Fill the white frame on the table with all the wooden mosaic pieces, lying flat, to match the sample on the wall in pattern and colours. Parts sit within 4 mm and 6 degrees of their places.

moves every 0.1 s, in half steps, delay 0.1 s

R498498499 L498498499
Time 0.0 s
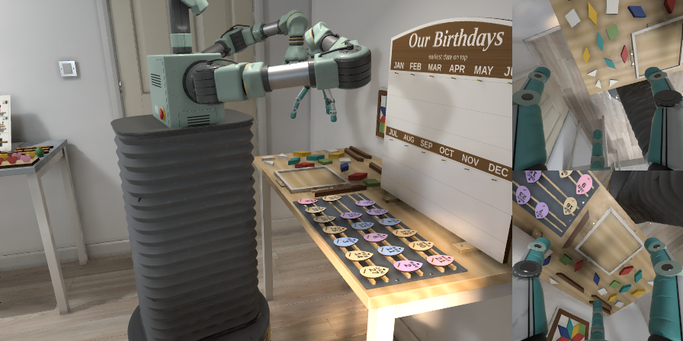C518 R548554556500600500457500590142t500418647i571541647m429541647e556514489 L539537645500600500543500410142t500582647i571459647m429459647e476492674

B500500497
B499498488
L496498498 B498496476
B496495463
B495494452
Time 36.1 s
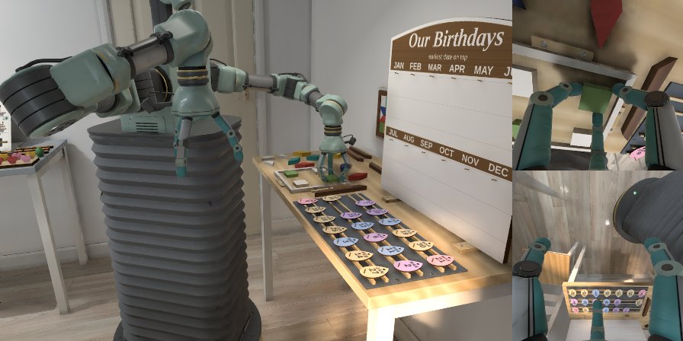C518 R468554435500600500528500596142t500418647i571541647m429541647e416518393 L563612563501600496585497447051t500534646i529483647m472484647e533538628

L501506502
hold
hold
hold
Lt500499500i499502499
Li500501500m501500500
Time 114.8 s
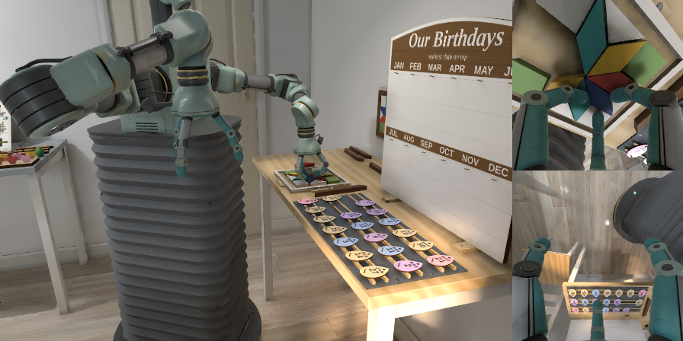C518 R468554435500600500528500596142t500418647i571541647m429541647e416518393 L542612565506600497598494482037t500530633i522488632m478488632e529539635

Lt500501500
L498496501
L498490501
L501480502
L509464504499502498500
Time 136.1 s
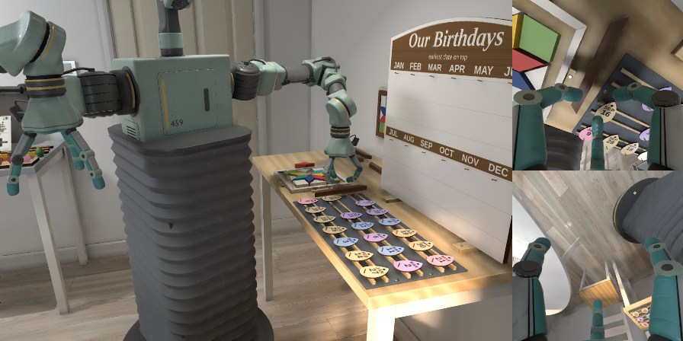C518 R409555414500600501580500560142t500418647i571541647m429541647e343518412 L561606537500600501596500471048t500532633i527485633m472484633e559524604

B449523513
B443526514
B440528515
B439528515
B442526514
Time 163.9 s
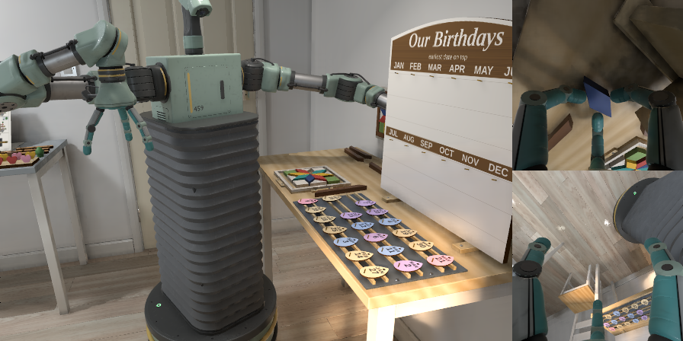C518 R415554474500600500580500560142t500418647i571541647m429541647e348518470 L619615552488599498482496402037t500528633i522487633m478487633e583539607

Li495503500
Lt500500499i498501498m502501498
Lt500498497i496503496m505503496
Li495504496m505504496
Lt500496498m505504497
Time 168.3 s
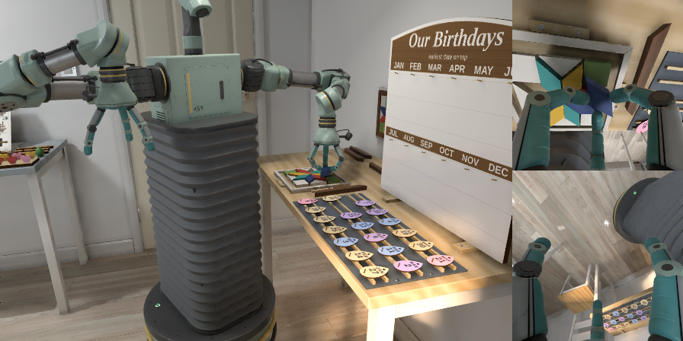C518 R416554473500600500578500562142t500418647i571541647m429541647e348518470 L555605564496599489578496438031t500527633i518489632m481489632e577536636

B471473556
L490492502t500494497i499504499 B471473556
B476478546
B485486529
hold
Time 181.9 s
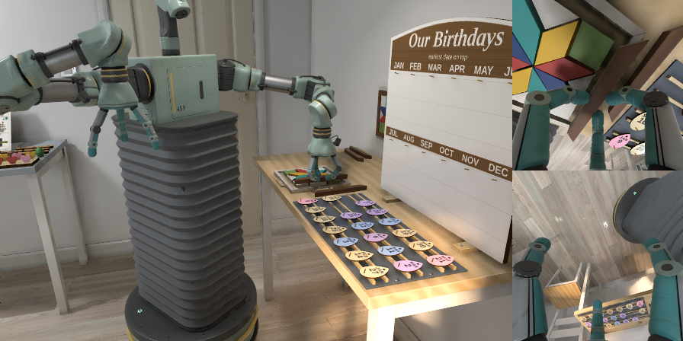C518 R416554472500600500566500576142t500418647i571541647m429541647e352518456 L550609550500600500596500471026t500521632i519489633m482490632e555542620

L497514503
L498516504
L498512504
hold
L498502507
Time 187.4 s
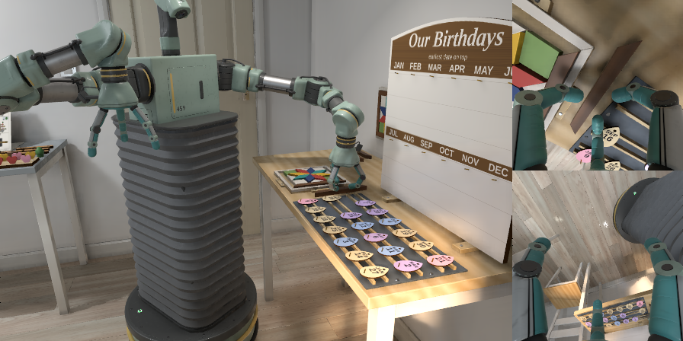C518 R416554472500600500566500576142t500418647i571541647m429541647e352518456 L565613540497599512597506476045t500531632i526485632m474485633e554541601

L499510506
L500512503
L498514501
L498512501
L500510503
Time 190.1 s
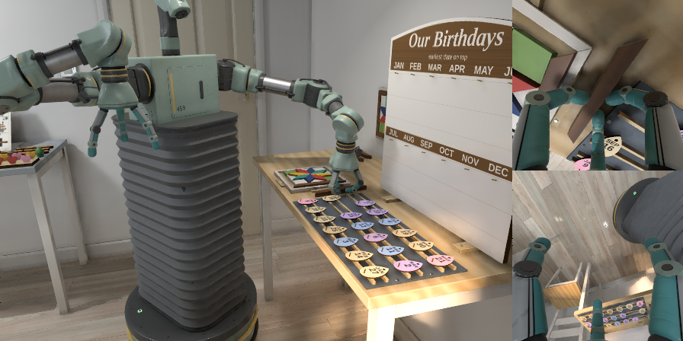C518 R416554472500600500566500576142t500418647i571541647m429541647e352518456 L565617540497599512597506476026t500521632i519489633m482491632e553543601

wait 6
L500494503
L500488503
L501476504497498500500
L501464507497494500500
L503452519496478498500
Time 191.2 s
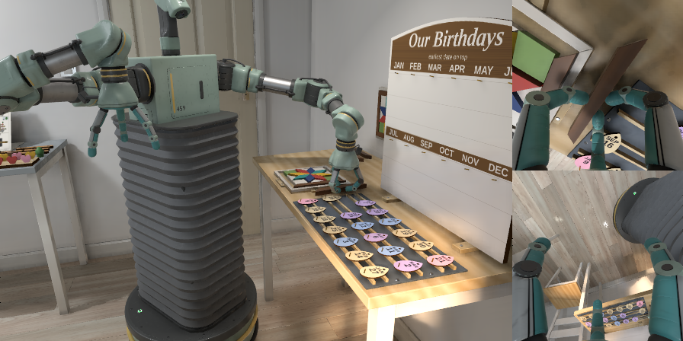C518 R416554472500600500566500576142t500418647i571541647m429541647e352518456 L566615541497599511597506477026t500520632i519489633m482491632e554543602

L504448536495458497500
L509452555493440495500
L510460565495430497500
L509470570496424498500
L506476573498422501500
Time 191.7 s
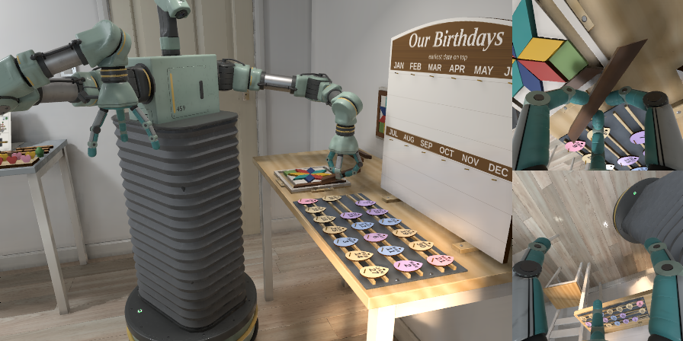C518 R416554472500600500566500576142t500418647i571541647m429541647e352518456 L567606549497600506599503513026t500520632i519489633m482491632e556539613

L506482576500422503500
L506486579499422506500
L505490581499422506500
L504494583498422507500
L504498580499422506500
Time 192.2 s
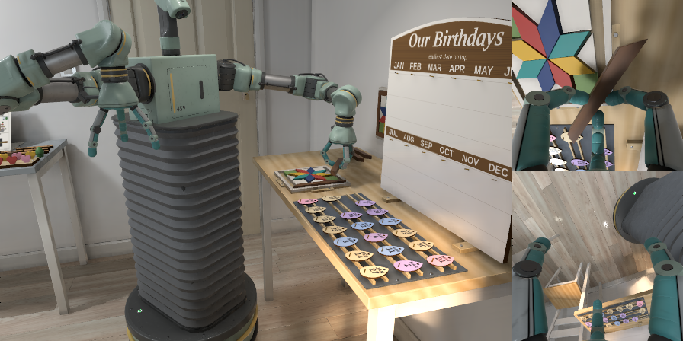C518 R417554472500600500566500576142t500418647i571541647m429541647e352518456 L568603566492600502575505565026t500520632i519489633m482491632e555540631

L505504574499424506500
L504512561502434506500
L501522548504446505500
L500528531504464502500
L498528517503480500500
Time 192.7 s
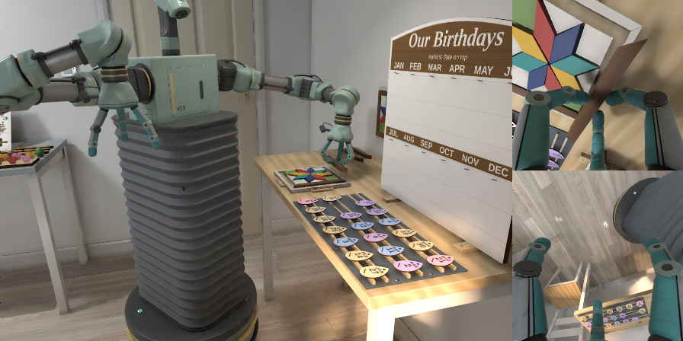C518 R417554473500600500566500576142t500418647i571541647m429541647e353518456 L569606579488599497534507594026t500520632i519489633m482491632e551543646

L499520506
hold
L498502501
hold
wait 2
L498498501500500497500
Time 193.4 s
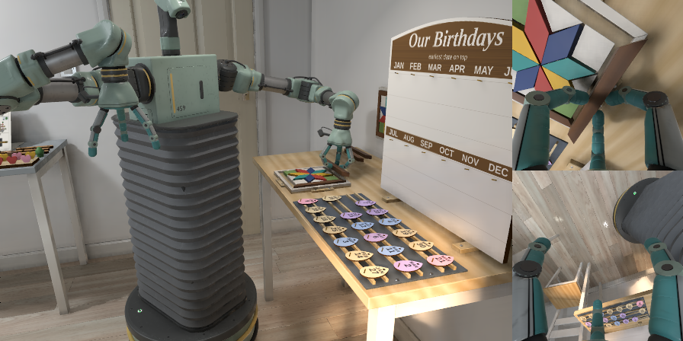C518 R417554472500600500566500576142t500418647i571541647m429541647e353518456 L569609581488599498529506596026t500520632i519489633m482491632e550545647

L498500501501502494500
L496502501501504492500
L496504501501504489500
L497508503
L498512501501502494500
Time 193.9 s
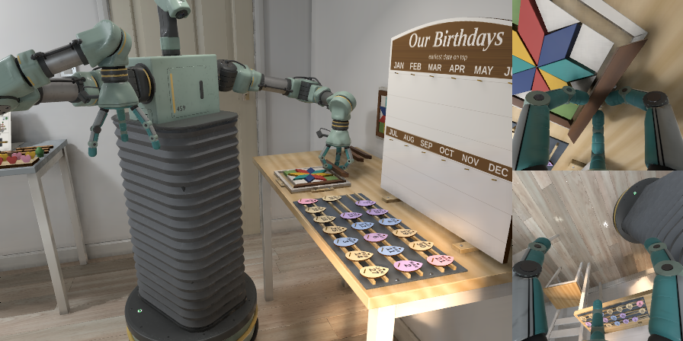C518 R417554472500600500566500576142t500418647i571541647m429541647e353518456 L569610580493600498531504595026t500520632i519489633m482491632e550545648

L500514503
L498512501
L497508500
L494504499
L492500499
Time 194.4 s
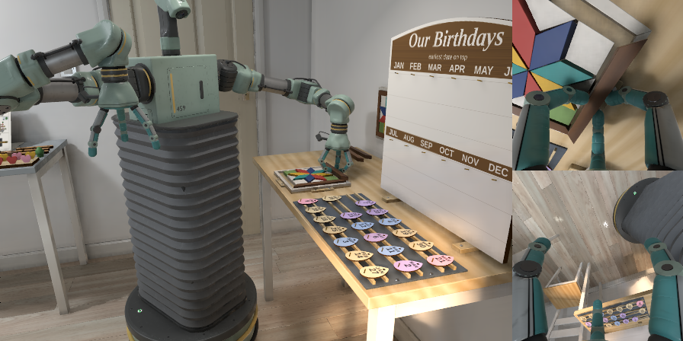C518 R417554472500600500566500576142t500418647i571541647m429541647e353518456 L569613581495600499532503595026t500520632i519489633m482491632e550546648

L490498501
L489498499
L489498499
hold
hold
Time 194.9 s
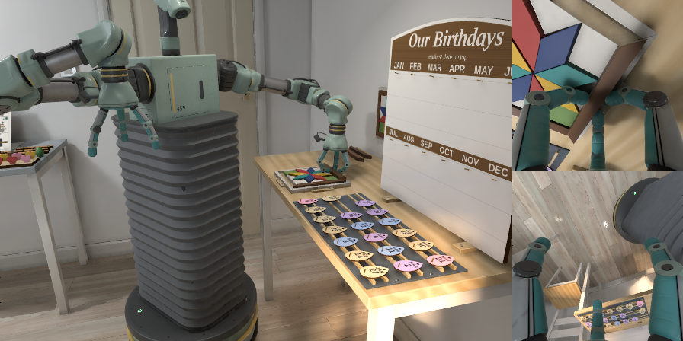C518 R417554472500600500566500576142t500418647i571541647m429541647e353518456 L567614580495600499532503595026t500520632i519489633m482491632e549546648

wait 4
L501498502502500499500
hold
L501500502
Li498502499m502499499
hold
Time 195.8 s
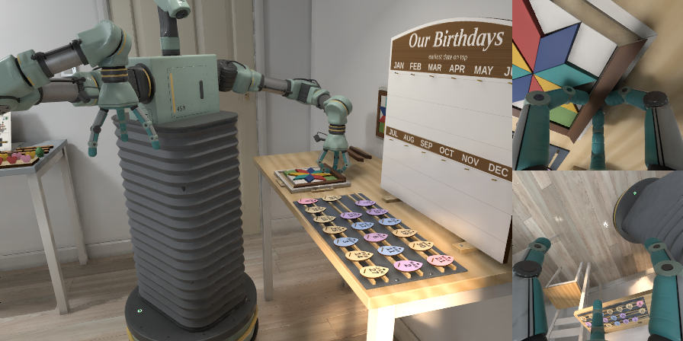C518 R417554472500600500566500576142t500418647i571541647m429541647e353518456 L567614580495600499532502595026t500520632i519489633m482491632e550547648

L498500501
hold
hold
hold
Lm501499500
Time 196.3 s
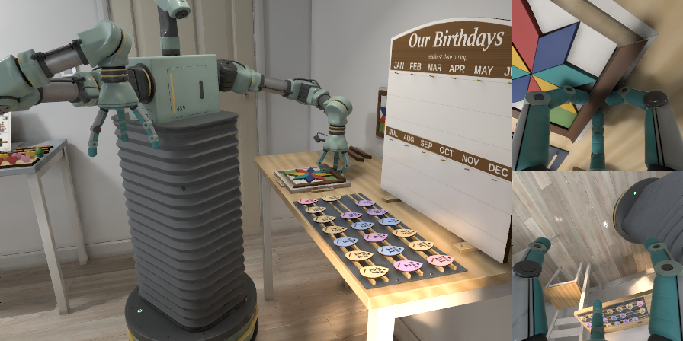C518 R417554472500600500566500576142t500418647i571541647m429541647e353518456 L567614580495600499532502595026t500520632i520489633m482490632e549547648

Lt500499500i499501500m501500500
Lt500501500i501500500m499500500
Lt500503500i502499500m498499500
Lt500504500i503498500m497498500
Lt500505500i504498500m496497500
Lt500505500i503498500m495497500
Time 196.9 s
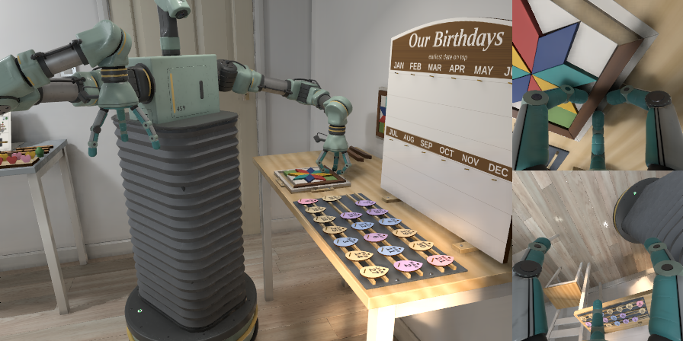C518 R417554472500600500566500576142t500418647i571541647m429541647e353518456 L567614580495600499532502595031t500524632i522488633m480489632e549547648

Lm496497500
hold
hold
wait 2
L498488501
L500478503
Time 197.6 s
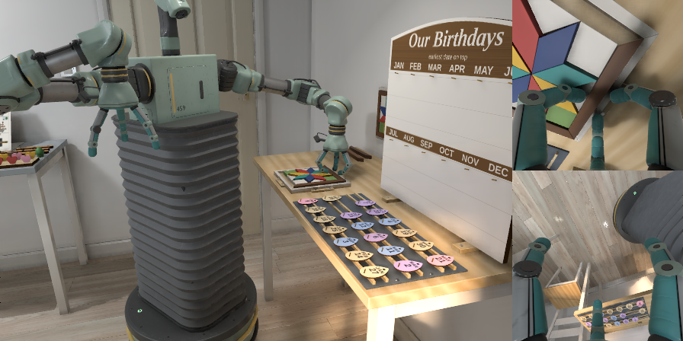C518 R417554472500600500566500576142t500418647i571541647m429541647e353518456 L567614580495600499532502595040t500528632i524487633m476486632e549547648

L505462512499500498500
L512450524
L527450551499498496500
L540458573
L551472596501500494500
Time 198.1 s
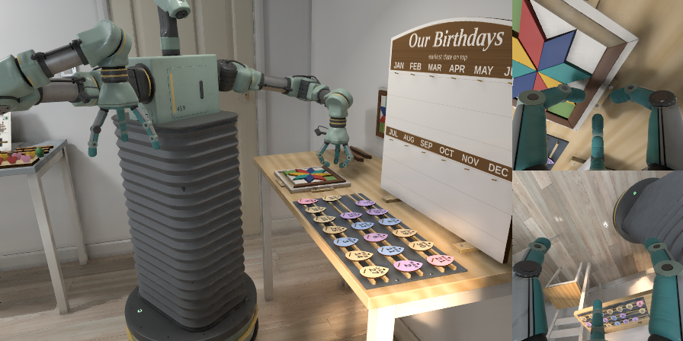C518 R417554472500600500566500576142t500418647i571541647m429541647e353518456 L569607584496600499532502595040t500528632i524487633m476486632e549543651

L556482602
L559490605502502496500
L560494606503502497500
L560498606503504497500
L560502606
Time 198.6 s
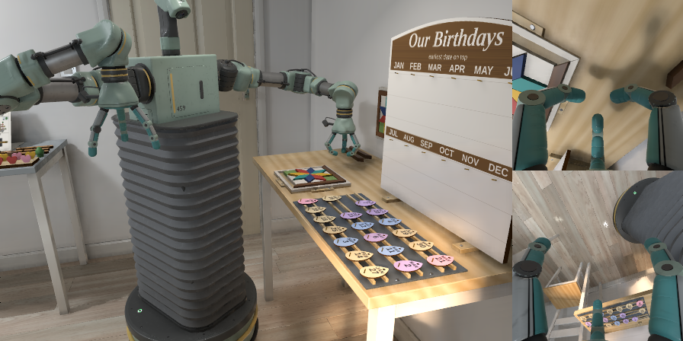C518 R417554473500600500566500576142t500418647i571541647m429541647e353518456 L581603605499600500532501595040t500528632i524487633m476486632e544537664

L559506605
L559510605
L556516604499500498500
L555518603
L551520596499502498500
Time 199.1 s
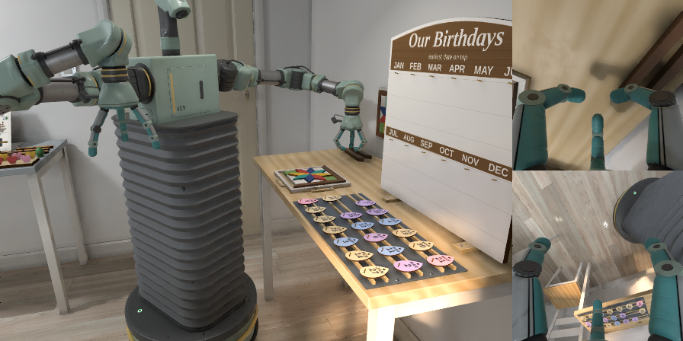C518 R417554473500600500566500576142t500418647i571541647m429541647e353518456 L594605628500600500533500594040t500528632i524487633m476486632e540534671

L545522585499504498500
L534524566502504499500
L523528546502504499500
L510526525
L503520510
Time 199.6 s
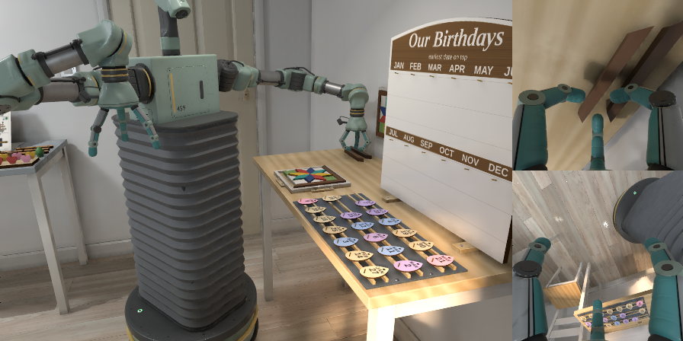C518 R417554473500600500566500576142t500418647i571541647m429541647e353518456 L603611645500600499535501594040t500528632i524487633m476486632e540535671

hold
hold
hold
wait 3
L497496500
hold
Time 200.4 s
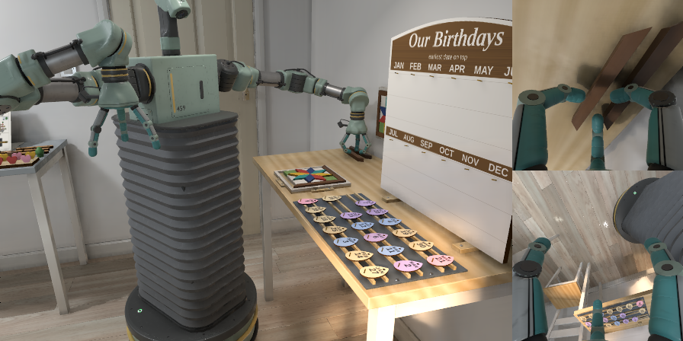C518 R417554473500600500566500576142t500418647i571541647m429541647e353518456 L604614646500600500536500593040t500528632i524487633m476486632e540537670

hold
L496500498
L496502498500502500500
L496506498
L496506498
L497508500
L497508500
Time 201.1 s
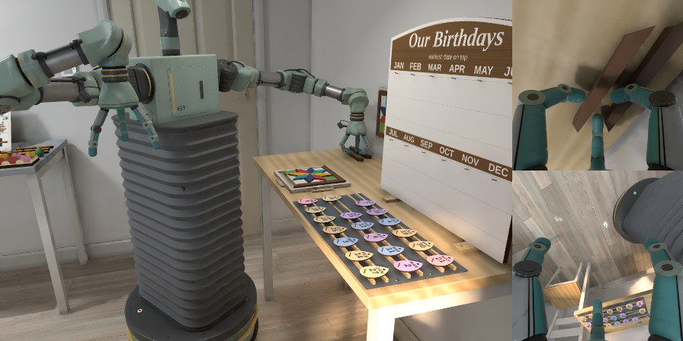C518 R417554473500600500566500576142t500418647i571541647m429541647e353518456 L603615645500600500537500593040t500528632i524487633m476486632e540537670

L498506501
L497504500
hold
Lt500500501
hold
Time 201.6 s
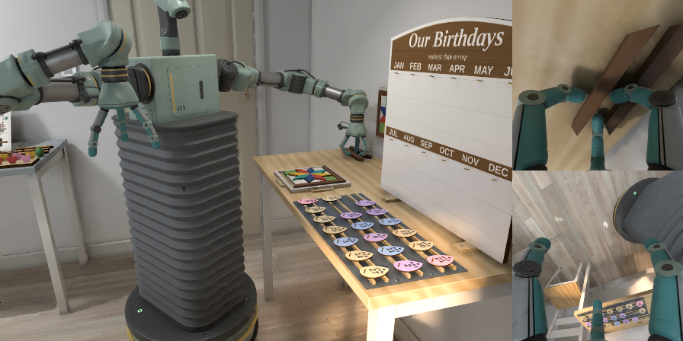C518 R417554473500600500566500576142t500418647i571541647m429541647e353518456 L603616645500600500537500593040t500528632i524487633m476486632e540538670

hold
Lt500494500i495502499m504502500
Li495502500
Li495502500
Lt500497500i496502500m504502500
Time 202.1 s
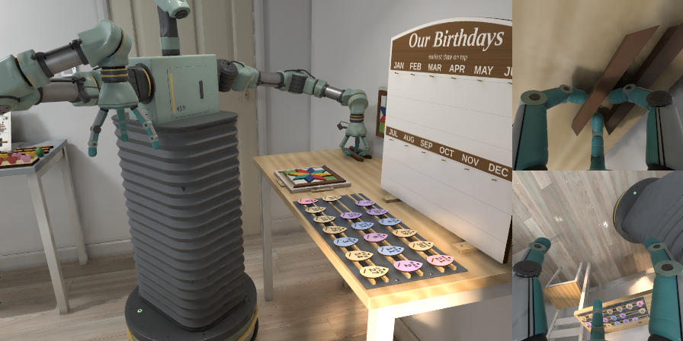C518 R417554473500600500566500576142t500418647i571541647m429541647e353518456 L603616645500600500537500593033t500524633i521488633m478487632e540538670

Lt500498500i496503500m504502500
L498498501t500502500i500501500m504502500
Lt500503500m504502500
Li500500499m504502500
Lm505502500
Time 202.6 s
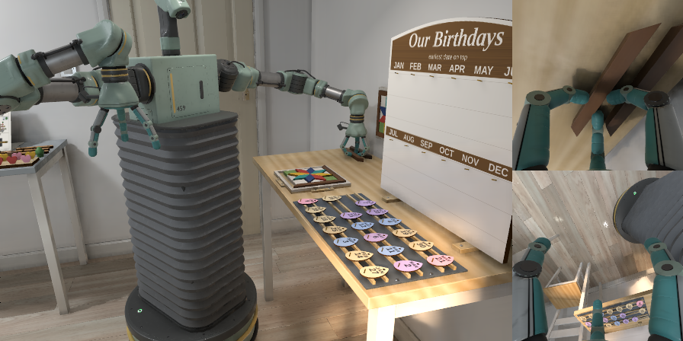C518 R417554473500600500566500576142t500418647i571541647m429541647e353518456 L603617645500600500537500593028t500523633i520489633m482490633e540538670

Lt500498500i498501499m501500499
Lt500497499i496501498m502500498
Lm501500498
hold
hold
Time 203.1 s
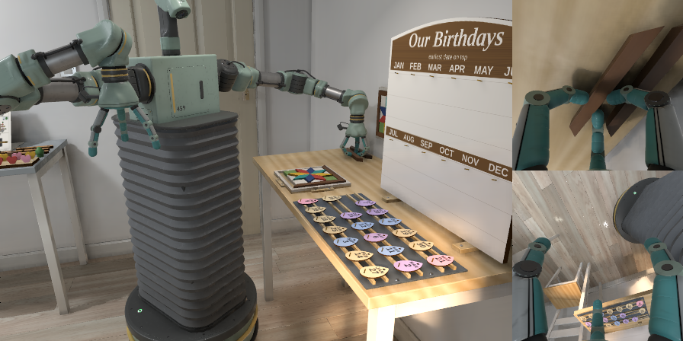C518 R417554473500600500566500576142t500418647i571541647m429541647e353518456 L603617645500600500537500593026t500522632i520489633m484491632e540538670

hold
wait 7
L497494500
L497488500
L496476498502506499500
L492462496502518499500
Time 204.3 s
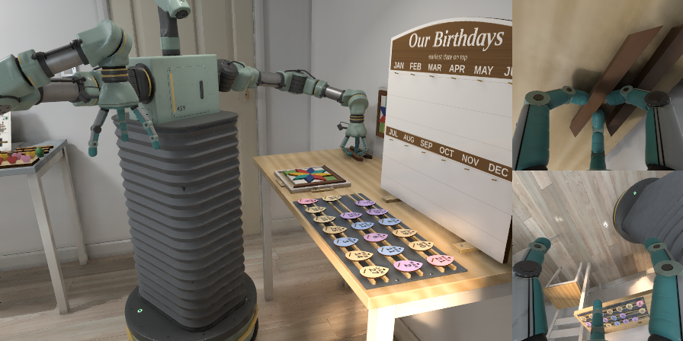C518 R417554473500600500566500576142t500418647i571541647m429541647e353518456 L603617645500600500537500593026t500522632i519489632m483491632e540538670

L485456492500536497500
L477456485500556497500
L471462480502572496500
L466468478503582497500
L465474477503586497500
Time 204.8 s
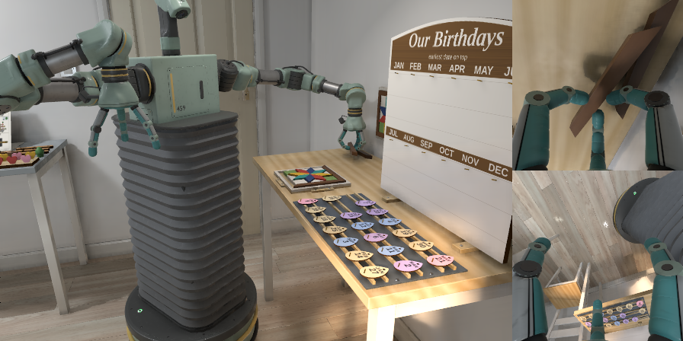C518 R417554473500600500566500576142t500418647i571541647m429541647e353518456 L600609643502600500562498578026t500522632i519489632m483491632e538533674

L465478477503586497500
L464480475503586497500
L464482475503584497500
L463482474503586500500
L461484472503586500500
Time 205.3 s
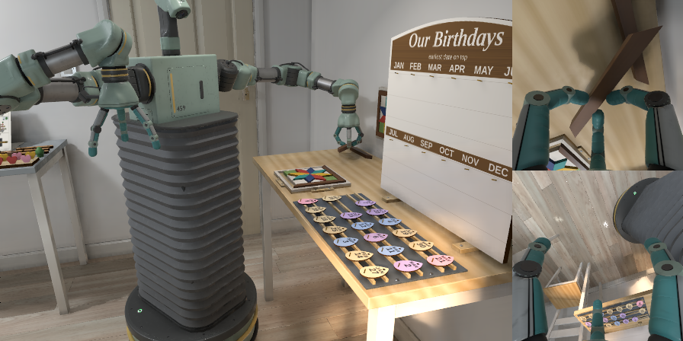C518 R417554473500600500566500576142t500418647i571541647m429541647e353518456 L593604638505600501597495526026t500522632i519489632m483491632e535530678

L457484471503586500500
L456484469503586500500
L455484467503584503500
L453486466503584503500
L452488464503586503500
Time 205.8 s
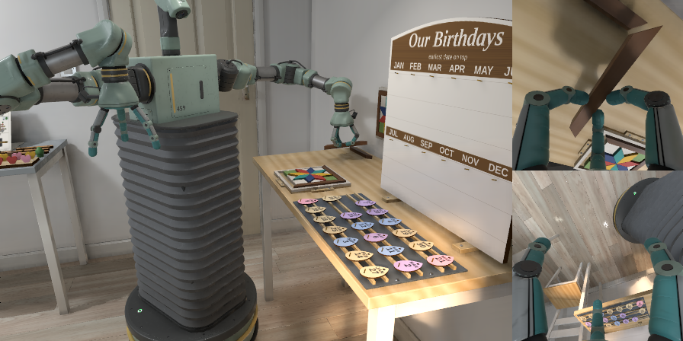C518 R417554473500600500566500576142t500418647i571541647m429541647e353518456 L585602631505600500593496462026t500522632i519489632m483491632e533528680

L451488466500586503500
L449488464500586503500
L449490464500586503500
L449492464501586502500
L449494464501586502500
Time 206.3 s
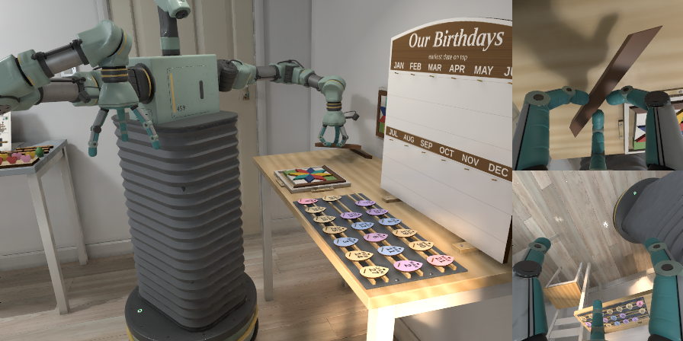C518 R417554473500600500566500576142t500418647i571541647m429541647e353518456 L575600623503600499552498414026t500522632i519489632m483491632e533528680

L449496464501586502500
L451496466501586502500
L452498467500586500500
L453498469500584500500
L453500469502584499500
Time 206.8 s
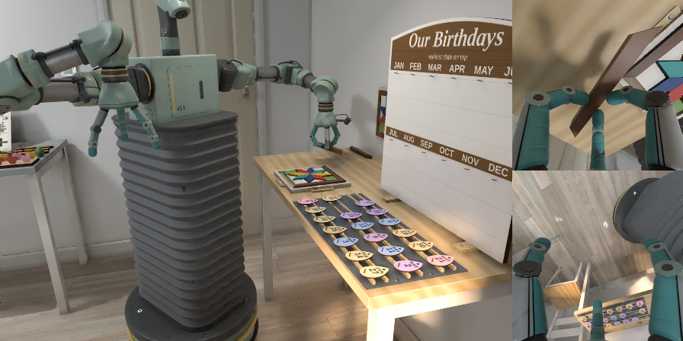C518 R417554473500600500566500576142t500418647i571541647m429541647e353518456 L564599616501600499490499401026t500522632i519489632m483491632e534529679

L456500469502586499500e516504484
L456502469502586499500
L460502471502586499500
L459506472502586499500
L460506476503586500500
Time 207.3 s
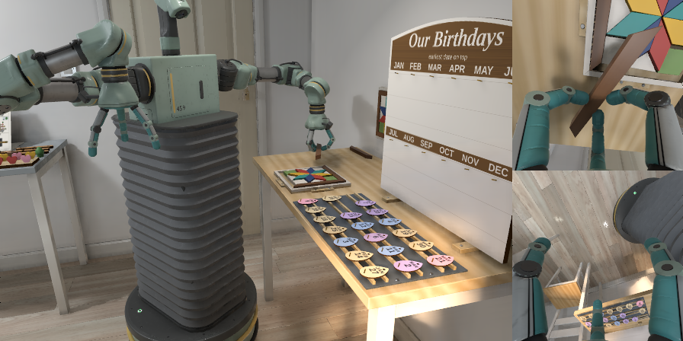C518 R417554473500600500566500576142t500418647i571541647m429541647e353518456 L555600609502600499432501427026t500522632i519489632m483491632e536530676

L462508477503586500500
L464508478501586502500
L466512478501584502500
L469514482501584502500
L470520483501578502500
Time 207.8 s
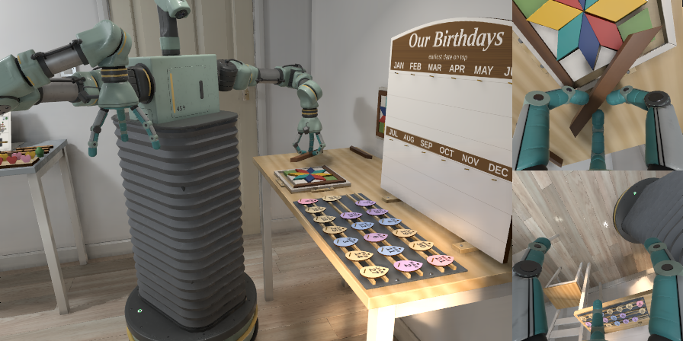C518 R417554472500600500566500576142t500418647i571541647m429541647e353518456 L547602603501600500402501482026t500522632i519489632m483491632e539532673

L474526488500568503500
L481528490500550503500
L488526495498530501500
L494520499
hold
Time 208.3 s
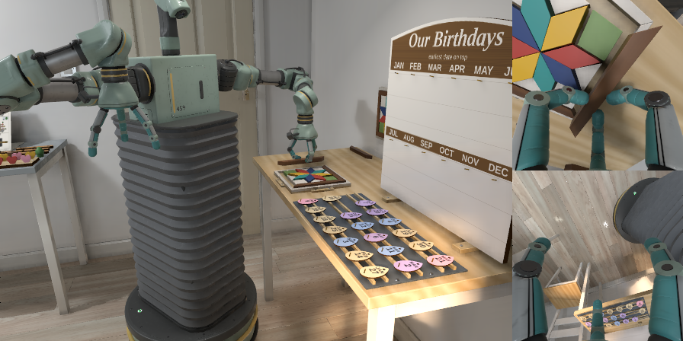C518 R417554472500600500566500576142t500418647i571541647m429541647e353518456 L543608600500600500404500528026t500522632i519489632m483491632e541535669

hold
L500498500
hold
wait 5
L498500501500498500500
L497502500501496502500
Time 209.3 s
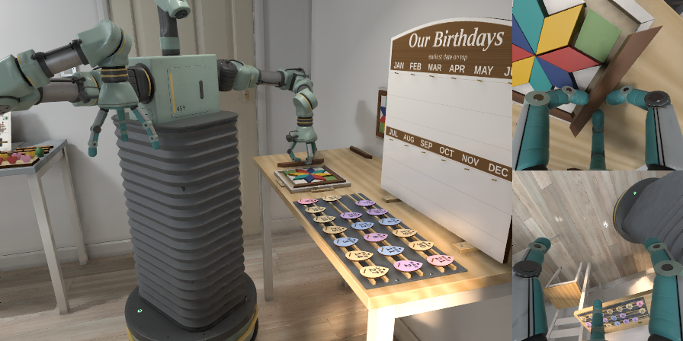C518 R417554472500600500566500576142t500418647i571541647m429541647e353518456 L543609600500600500404500529026t500522632i519489632m483491632e541536669

L497508500
L497512500
L498514501
L498512501
L498508501
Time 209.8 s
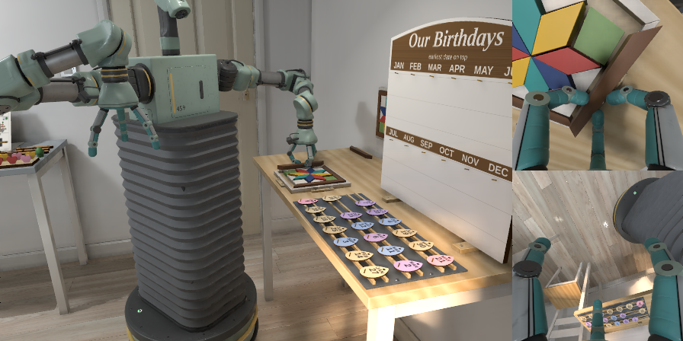C518 R417554472500600500566500576142t500418647i571541647m429541647e353518456 L542612600499600500404499527026t500522632i519489632m483491632e541537668

L499504498
L501500494
L501498492
L501496489
L501496489
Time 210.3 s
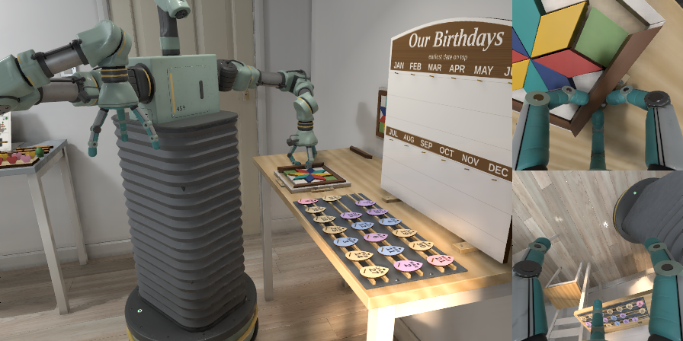C518 R417554472500600500566500576142t500418647i571541647m429541647e353518456 L543613599499600500404499528026t500522632i519489632m483491632e542538667

hold
hold
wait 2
L498500501500498500500
L497500503
hold
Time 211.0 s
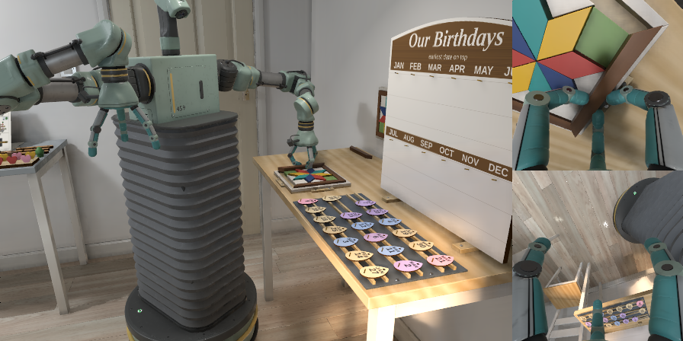C518 R417554473500600500566500576142t500418647i571541647m429541647e353518456 L543613598499600500404499527026t500522632i519489632m483491632e543538666

hold
L498500501
L500500503
hold
hold
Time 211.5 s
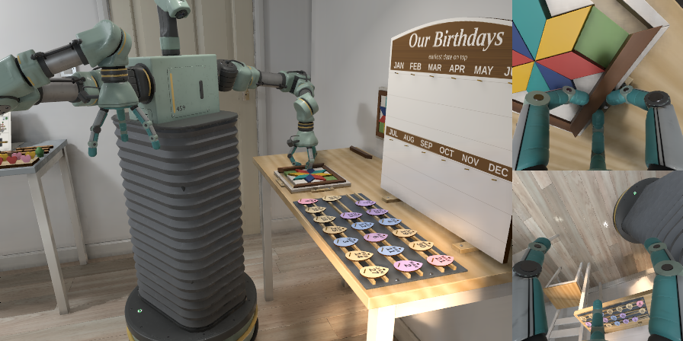C518 R417554472500600500566500576142t500418647i571541647m429541647e353518456 L543613598499600500404499527026t500522632i519489632m483491632e543538666

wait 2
Lt500501500i499500500m499499500
L498498501t500504500i503498500m495496500
Lt500506501i505497500m493495501
Lm493495501
Li505497501
Lt500501500m498499500
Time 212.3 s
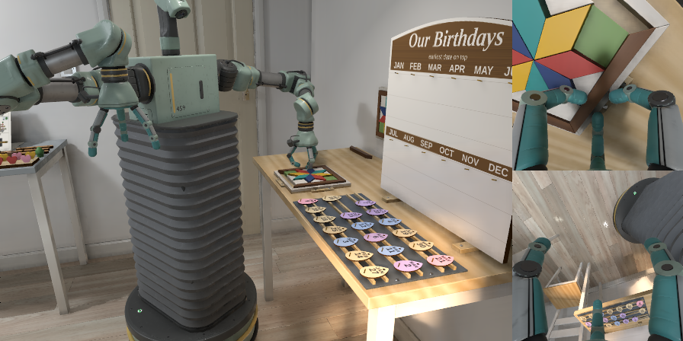C518 R417554472500600500566500576142t500418647i571541647m429541647e353518456 L543613598499600500404499527036t500527633i522487632m478487632e542538666

Li503498501
hold
hold
hold
hold
